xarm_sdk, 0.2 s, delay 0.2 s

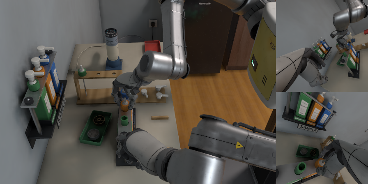R 618 103 969, 2 0 -100, 76 -65 1, 26, tips 15 29 134, 26 71 136, 7 72 135, -11 47 60. L 588 393 1063, 30 -30 -91, -64 64 -42, 30, tips 15 -28 134, 26 -73 135, 7 -74 135, -11 -43 71. Base. Camera 575 807 1638, 0 -75 -66, -100 2 -2
right.set_servo_cartesian([617.7, 103.0, 968.6, 179.2, -0.5, 49.2])
right.set_gripper_position(212)
right.move_thumb(15.0, 29.0, 134.2)
right.move_index(26.3, 70.6, 135.5)
right.move_middle(6.7, 71.6, 135.4)
right.move_ring(-10.9, 47.0, 60.3)
left.set_servo_cartesian([587.8, 393.4, 1063.3, -154.9, 0.0, -135.1])
left.set_gripper_position(243)
left.move_thumb(14.7, -27.5, 134.4)
left.move_index(25.7, -73.2, 135.1)
left.move_middle(6.6, -73.6, 135.3)
left.move_ring(-10.8, -43.2, 71.1)
base.move(0.0, 0.0, 0.0)

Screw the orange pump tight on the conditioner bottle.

right.set_servo_cartesian([618.7, 102.3, 968.5, 179.3, -0.7, 80.9])
right.set_gripper_position(234)
right.move_thumb(15.2, 28.9, 133.9)
right.move_index(26.7, 72.1, 135.6)
right.move_middle(6.6, 73.5, 135.3)
right.move_ring(-10.9, 46.4, 60.1)
left.set_servo_cartesian([587.5, 393.1, 1063.6, -154.9, 0.0, -135.1])
left.set_gripper_position(247)
left.move_thumb(14.3, -26.8, 134.4)
left.move_middle(6.7, -73.7, 135.3)
left.move_ring(-10.9, -43.2, 71.2)
